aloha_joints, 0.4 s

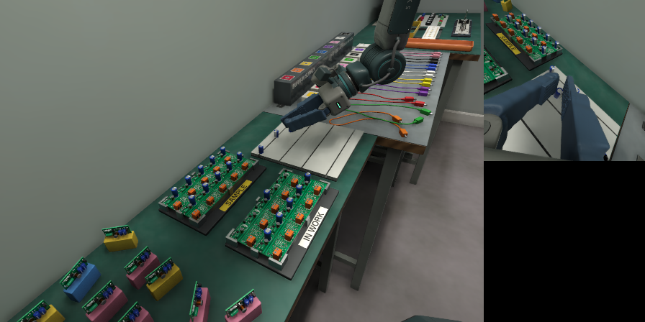R joints 19 65 108 116 54 7, 635 -18 74, 64 55 -53, 66 -75 1, 11. Torso joints 316. Base. Camera 285 518 424, 57 -57 -59, -75 -65 -9
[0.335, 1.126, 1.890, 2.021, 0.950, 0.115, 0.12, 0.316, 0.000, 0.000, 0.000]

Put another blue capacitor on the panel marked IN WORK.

[0.161, 1.104, 2.095, 2.303, 1.051, -0.061, 0.00, 0.316, 0.000, 0.000, 0.000]
